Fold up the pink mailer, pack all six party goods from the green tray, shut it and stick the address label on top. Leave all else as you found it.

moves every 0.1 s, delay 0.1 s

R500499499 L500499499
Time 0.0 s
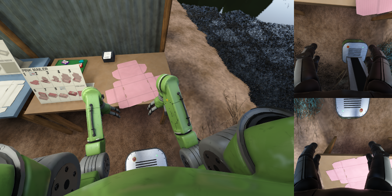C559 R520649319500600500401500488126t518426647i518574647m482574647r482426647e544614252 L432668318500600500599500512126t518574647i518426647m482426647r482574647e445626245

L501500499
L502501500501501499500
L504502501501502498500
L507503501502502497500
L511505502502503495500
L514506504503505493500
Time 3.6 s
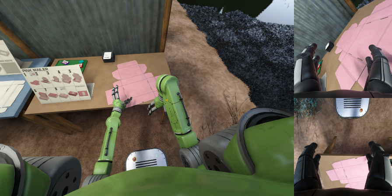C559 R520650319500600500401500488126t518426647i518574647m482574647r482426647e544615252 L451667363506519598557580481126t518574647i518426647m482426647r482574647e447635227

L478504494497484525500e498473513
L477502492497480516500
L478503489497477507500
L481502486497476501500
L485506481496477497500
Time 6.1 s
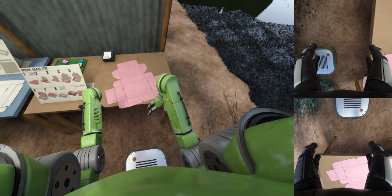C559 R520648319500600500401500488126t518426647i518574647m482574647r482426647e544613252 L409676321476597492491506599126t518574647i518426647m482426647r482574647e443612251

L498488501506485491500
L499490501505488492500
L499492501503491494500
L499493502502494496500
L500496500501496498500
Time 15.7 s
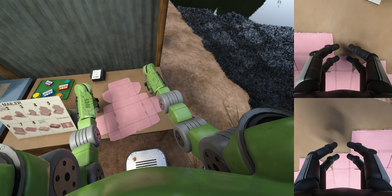C559 R509689384509599504538500407021t518480647i518517647m482517647r482483647e526608310 L398689340490599496462500593019t518519647i518484647m482484647r482516647e433618271

Rt500506500i500494500m500494500r500506500 Lt500494500i500506500m500506500r500494500
Rt500506500i500494500m500494500r500506500 L501499499t500494500i500506500m500506500r500494500
Rt500506500i500494500m500494500r500506500 Lt500494500i500506500m500506500r500494500
Rt500506500i500494500m500494500r500506500 Lt500494500i500506500m500506500r500494500
Rt500506499i500495499m500495499r500505499 Lt500494500
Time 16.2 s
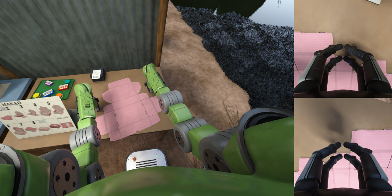C559 R509689384509599504538500407003t518489647i518508647m482508647r482491647e526608309 L398689340490599496462500593001t518510647i518492647m482492647r482508647e433618270

R500511502t500506499 L501511501t500498499i500504498m500504498r500496498
R498527505t500505498i500491496m500491496r500509496 L501527503t500490496i500515493m500515493r500485493
R497531504500499499500t500513493i500480489m500479489r500521489 L502531503499500501500t500482490i500527484m500527484r500473484
R497524501t500521488i500468480m500468480r500532480 L503524502t500474484i500536475m500537475r500463475
R496513498t500524485i500465475m500464475r500536475 L505513501m500536475r500464475
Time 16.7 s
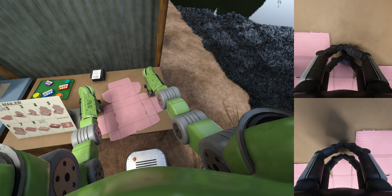C559 R508698386510599504538499408000t518494646i518505646m482505647r482495647e524607314 L398699341490599495462501592000t518506646i518496646m482495647r482505647e433620273

R495505495 L506505500501500500500
R495502494 L508503500
R495502494 L508503501
R502502496500502500500 L510502507500502500500
R513502498499504500500 L513502513500504500500
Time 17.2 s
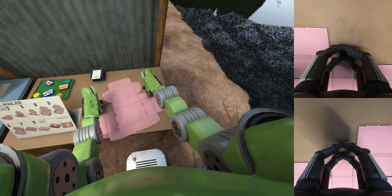C559 R506701386510599505538500408000t518495646i518504646m482505646r482495646e522607316 L401700343490599496462500593000t518505646i518496646m482495646r482505646e433621275

R520502498499505501500 L516503518500505500500
R521502498500505501500 L518503519500505500500
R522502497500505500500 L519503519500505500500
R521501498499505500500 L519503519500505499500
R520502498499506500500 L518503519500506499500
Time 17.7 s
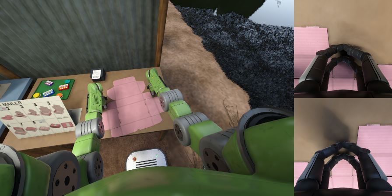C559 R516701385510599504530501405000t518495646i518504646m482505646r482495646e527610314 L407700352489599497470499595000t518505646i518496646m482495646r482505646e434620281

R520502497499506500500 L518503518500506500500
R520502496500505499500 L519503518500505500500
R520501497500505499500 L519503518500505500500
R520502497499506500500 L519503518500505499500
R520502497499506500500 L520503518500505499500
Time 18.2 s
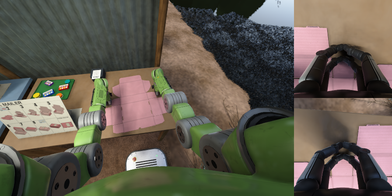C559 R526700385511599503521500402000t518495646i518504646m482505646r482495646e533612312 L415700362489599498480500598000t518505646i518496646m482495646r482505646e436617290

R519502497499505500500 L520503518500506500500e506487521
R518501497500505500500 L519503517500506500500e506486522
R513502497500504500500 L515503511e505492516
L509503504
L505503499
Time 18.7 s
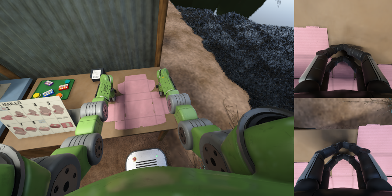C559 R534700384510599502513501401000t518495646i518504646m482505646r482495646e537614310 L422700370489599499487500599000t518505646i518496646m482495646r482505646e438611299

hold
hold
R499500498499500502500 L503501498500500498500
R499497499499499505500 L503498498500500495500
R499492500499499507500 L503494499500500493500
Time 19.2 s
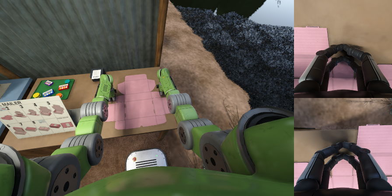C559 R535700384509600501513500401000t518495646i518504646m482505646r482495646e537614310 L422700370491600499487500599000t518505646i518496646m482495646r482505646e439611299

R498488499499500508500 L503489499501500492500
R495484497498500508500 L505484498501500492500
R492481496499500508500 L508481498501500492500
R488480495499500507500 L512481499501500492500
R486483495498500506500 L515482500501500493500
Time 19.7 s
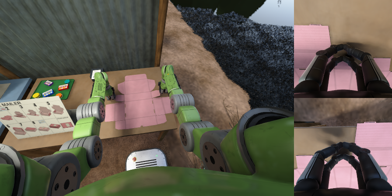C559 R534693384497600500513501401000t518495646i518504646m482504646r482495646e541613309 L423693370503600501487500599000t518505646i518496646m482495646r482505646e436609297

R485487495498500505500 L516486500
R487492496 L514492499
R496497497499500501500 L504496498
R508500499499500499500 L493500496499500500500
R518511500500500498500 L483511496499500502500
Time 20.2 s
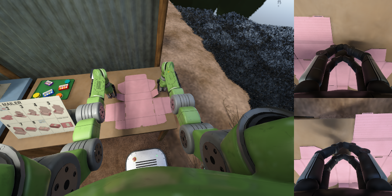C559 R530687384492600499513500401000t518495646i518504646m482505646r482495646e540611309 L427687371508600501487500599000t518505646i518496646m482495646r482505646e436608295

R522524502500500497500 L478524496
R516525500500500498500 L484524496500500502500
L493511497
R502501499
hold
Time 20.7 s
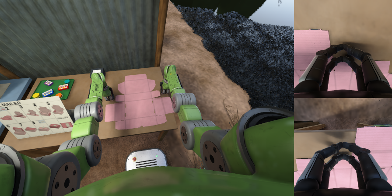C559 R537695384495600499513499401000t518495646i518504646m482505646r482495646e543612310 L420695369505600500487500599000t518505646i518496646m482495646r482505646e433610296

L500499498
hold
hold
hold
R500499498
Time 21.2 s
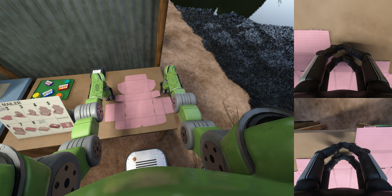C559 R537695385495600499513500401000t518495646i518504646m482505646r482495646e543612310 L420695369505600501487500599000t518505646i518496646m482495646r482505646e433610296

L500499498
hold
hold
R499509499 L501509499
R497518499 L503518499
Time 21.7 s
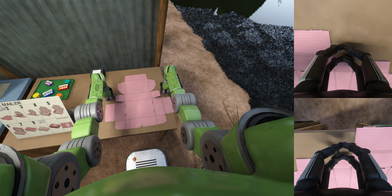C559 R537695385495600499513500401000t518495646i518504646m482505646r482495646e543613310 L420696369505600501487500599000t518505646i518496646m482495646r482505646e433610296

R495514498500500501500 L505514499500500499500
R494503498500500502500 L507503500501500498500
R494493497500500503500 L507494499501500497500
R493489496500500504500 L508489498501500496500
R491486496500500506500 L510485500501500494500
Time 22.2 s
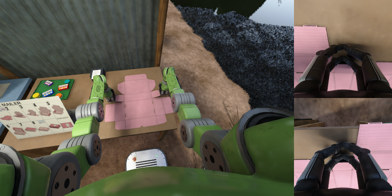C559 R534699384492600499513500401000t518495646i518504646m482505646r482495646e542613311 L423699369508600501487500599000t518505646i518496646m482495646r482505646e434611297

R488485496499500507500 L513485500501500493500
R483485496499500507500 L517485501500500492500
R480485496498500507500 L521486501500500492500
R476487496499500507500 L524487502501500494500
R474489496499500506500 L526490502501500495500
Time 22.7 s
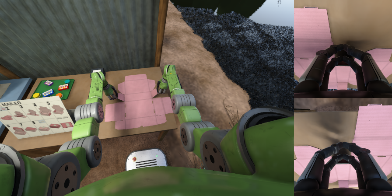C559 R526691383480598497513500401000t518495646i518504646m482505646r482495646e542613309 L431691370520598502487500599000t518505646i518496646m482495646r482505646e434610296

R473494494 L528493503
R472497494 L529497502
R471501494501500497500 L529501503500500502500
R471504494501500494500e482495500 L529504503499500505500
R473508495501500492500e480495502 L527508503499500508500e510495506
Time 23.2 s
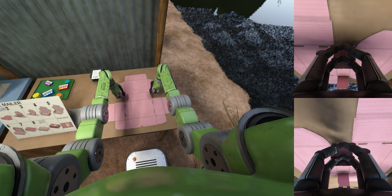C559 R511690381479598497513500401000t518495646i518504646m482505646r482495646e537613308 L446690372521598503487500599000t518505646i518496646m482495646r482505646e439611295

R476510496501500491500 L524511502499501509500
R481513496502499491500 L520513501499500510500
R485512497502500491500 L516512501499500510500
R489513497502500492500 L512513500499500509500
R491511497501500493500 L509511500499500507500
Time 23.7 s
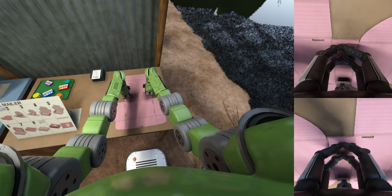C559 R501696380495600499513500401000t518495646i518504646m482505646r482495646e527612309 L456697374505600500487500599000t518505646i518496646m482495646r482505646e449610299

R495508497 L505507499500500504500
R500501499501500498500 L501503498
R511491499 L490493496
R524481501 L478483494
R536477502 L465477491
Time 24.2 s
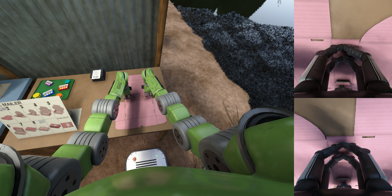C559 R502696380500600500513500401000t518495646i518504646m482505646r482495646e525612309 L455697374500600500487500599000t518505646i518496646m482495646r482505646e451609301

R544481497 L459480485
R546486487 L460486474
R542491476 L466491465
R535497465 L476497456
R529500457 L484500451
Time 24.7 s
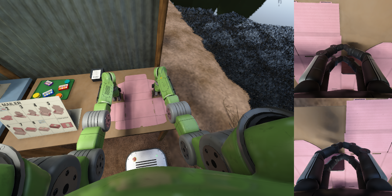C559 R523689374500600501513501401000t518495646i518504646m482505646r482495646e535616299 L436689362500600501487499599000t518505646i518496646m482495646r482505646e443612288

R526502454 L489502448
R525502453 L490502448
R525502453 L489502448
R524502453 L489503449
R523503453499500499500 L491504448499500502500
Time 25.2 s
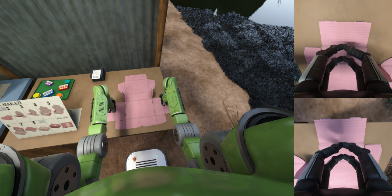C559 R536690351500600501513501401000t518495646i518504646m482505646r482495646e542623276 L429690337500600501487499599000t518505646i518496646m482495646r482505646e443619263

R522504453499500497500 L493504448498500503500
R519507452500500493500 L496506448498500506500
R515508454501500491500e503498455 L498508452498500509500
R509506470500500493500 L500506469
R503502488 L500502488499500503500
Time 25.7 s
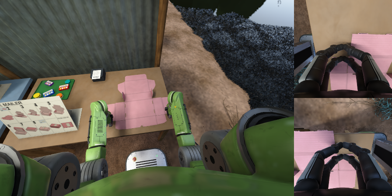C559 R545694328509600502513501401000t518495646i518504646m482505646r482495646e544626252 L426694312490600499487499599000t518505646i518496646m482495646r482505646e446620240

L500501499
hold
hold
hold
Le500504500
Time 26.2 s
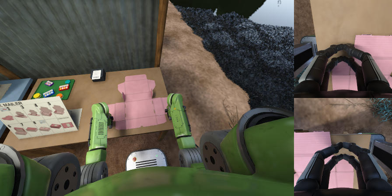C559 R546694327510599501513500401000t518495646i518504646m482505646r482495646e545626249 L426695311489599499487500599000t518505646i518496646m482495646r482505646e447620237

hold
hold
hold
hold
hold
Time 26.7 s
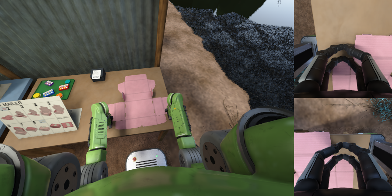C559 R546693327510599501513500401000t518495646i518504646m482505646r482495646e545625250 L426694311489599499487500599000t518505646i518496646m482495646r482505646e447620237

hold
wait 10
R500509501 L502508500
R499517502501499500500 L503516501
R498520502 L504519501500499499500
R497517500 L504516501
